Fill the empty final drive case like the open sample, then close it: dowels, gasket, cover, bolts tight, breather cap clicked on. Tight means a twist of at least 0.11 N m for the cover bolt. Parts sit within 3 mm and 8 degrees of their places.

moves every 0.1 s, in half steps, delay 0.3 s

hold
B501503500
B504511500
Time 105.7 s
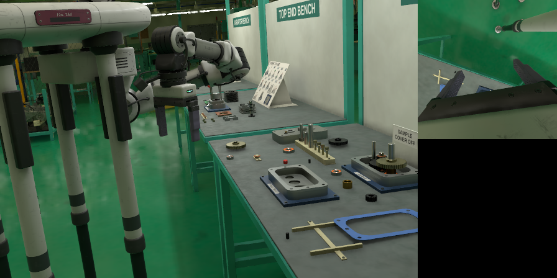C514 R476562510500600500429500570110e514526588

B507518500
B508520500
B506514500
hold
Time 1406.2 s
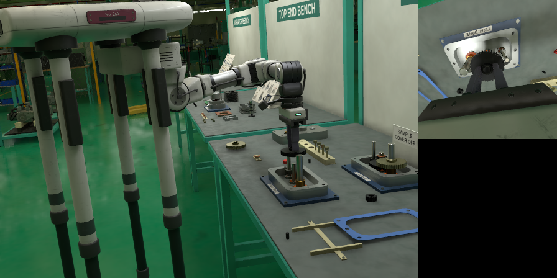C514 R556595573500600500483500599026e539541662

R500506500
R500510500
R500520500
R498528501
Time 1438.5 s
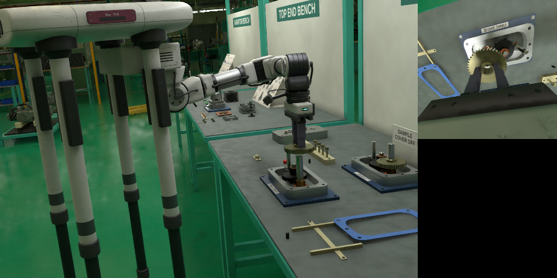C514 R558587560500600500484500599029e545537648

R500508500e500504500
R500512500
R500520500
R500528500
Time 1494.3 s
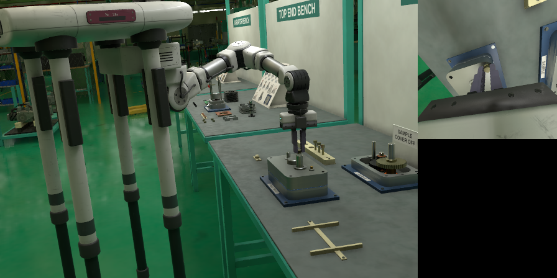C514 R564602596500600500600500508012e526524675

R500500500500596500500
R500500500500616500500
R500500500500616500500
R500500500498616500500
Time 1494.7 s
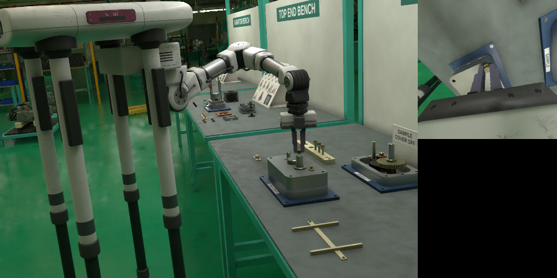C514 R564602596500600500596500473012e526526675

R502500500498616500500
R502500498500616500500
R502500498500618500500
R502500498498618500500
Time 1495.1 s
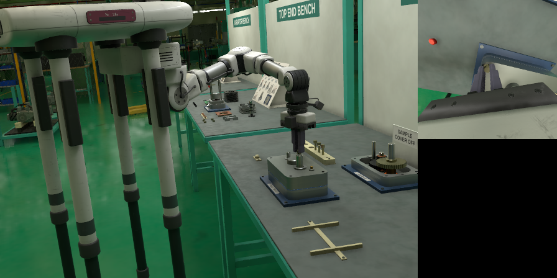C514 R564602596500600500551500414012e526529676

R502500498498616498500e501526506
R500500498498616498500
R501500496498616500500
R501500496498618500500
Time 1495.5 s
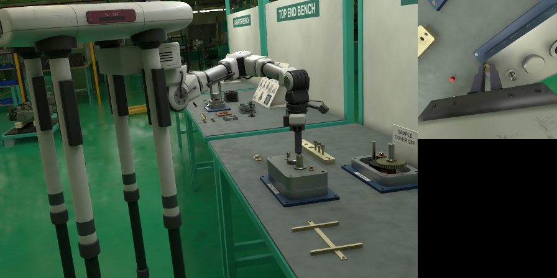C514 R564602596499600501467500406012e527533677

R501500496498618500500
R501500496498616500500
R499500496498616500500
R499500496500618500500
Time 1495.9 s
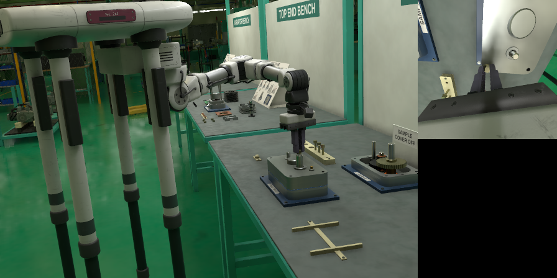C514 R564602596500600501403500475012e527538678

R499500496500618500500e502520502
R499500496498616502500
R499500496500616502500
R499500496500618500500
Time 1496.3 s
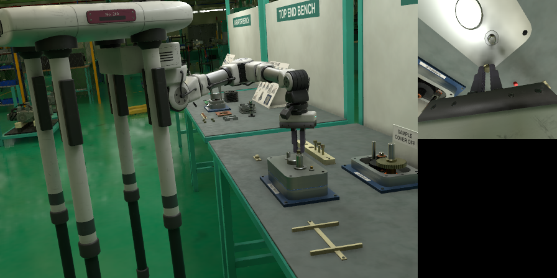C514 R564602596500600501419500558012e527541678

R496500497498618500500
R496500497500616500500
R496500497500608500510
R498500498500570502509
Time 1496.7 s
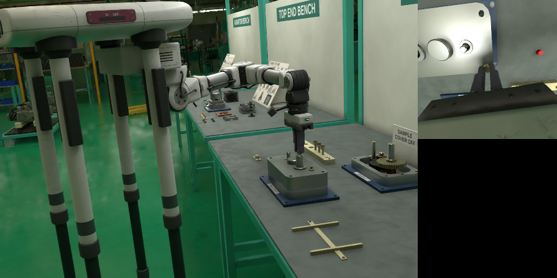C514 R564602596500600500481500598012e527543678

hold
hold
R498500500500500500500
hold
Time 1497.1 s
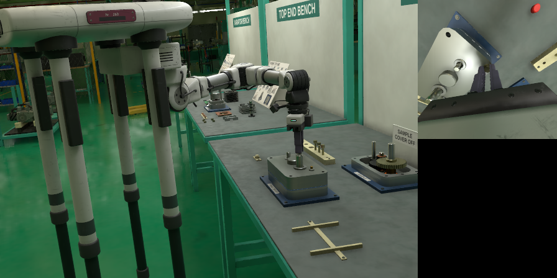C514 R564602596500600500543500590012e527544678

R500500500500492500500
R500500500500452500500
R500500500500408500500e500498500
R500500500500388500500
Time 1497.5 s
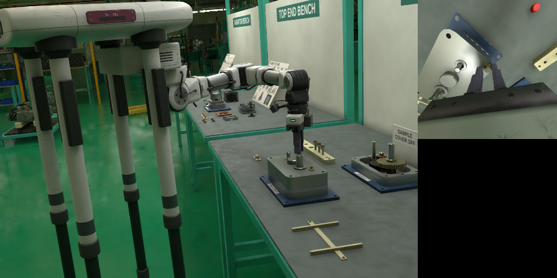C514 R564602596500600500543500590021e527544678

R500500500500384500500
R500500500500382500500
R500500500500382500500
R500500500500384500500
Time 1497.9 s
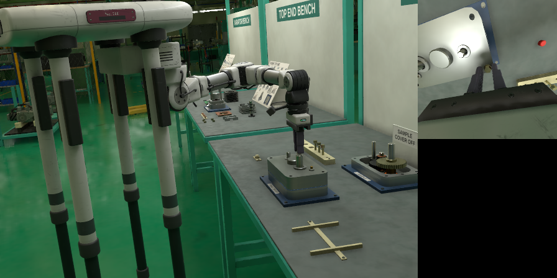C514 R564602596500600500467500594021e527543678

R500500500500384500500
R500500500500384500500
R500500500498384500500
R500500500498384500500e498494500
